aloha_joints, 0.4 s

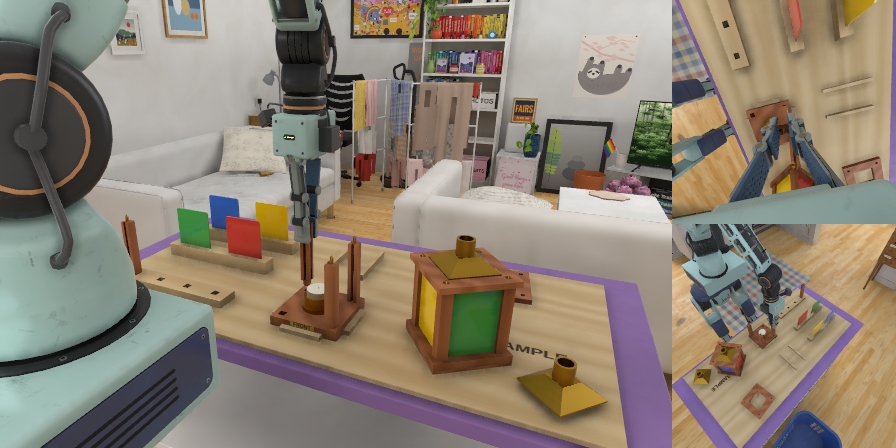R joints 18 27 23 115 -15 40 -77, 463 9 138, 0 1 -100, 100 1 0, 15. Torso joints 403. Base. Camera -166 -337 406, 85 40 -34, 42 -91 0
[0.318, 0.476, 0.401, 2.012, -0.267, 0.706, -1.337, 0.11, 0.403, 0.000, 0.000, 0.000]

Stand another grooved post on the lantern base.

[0.312, 0.483, 0.395, 2.012, -0.275, 0.697, -1.330, 0.00, 0.403, 0.000, 0.000, 0.000]
